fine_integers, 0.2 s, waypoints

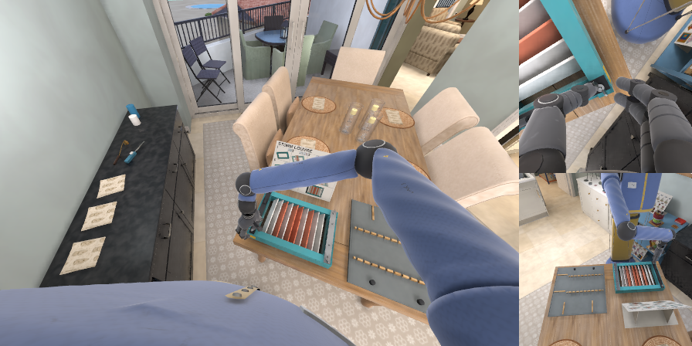R 461 203 91, 1 0 -100, -86 51 -1, 31, tips 0 -27 176, 15 27 178, -15 26 178. Base. Camera 131 26 976, 61 23 -76, 35 -94 0
46149,20334,9088,-15492,27295,-114,3101,0,-2686,17647,1517,2683,17798,-1517,2648,17822,0,0,0

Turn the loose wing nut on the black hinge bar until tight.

43980,19318,9017,-15498,27302,-99,3317,0,-2947,17718,1517,2673,17803,-1517,2656,17816,-1,0,-1
